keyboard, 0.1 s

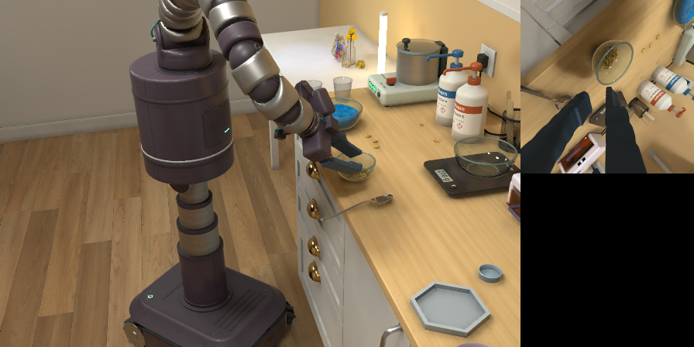R 189 731 1341, 60 67 43, 2 -55 83, 28. Camera 831, -3 50 87, 100 5 0

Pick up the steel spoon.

> a11 f4 s13 i5 e9 l1
